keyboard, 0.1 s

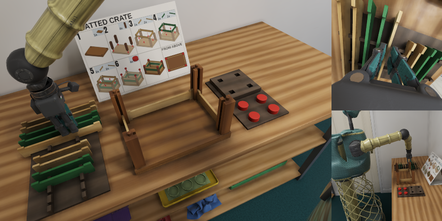R -360 488 438, 0 100 1, 37 1 -93, 16. Base. Camera 1361, -6 71 70, 100 9 0

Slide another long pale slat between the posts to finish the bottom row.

> f7
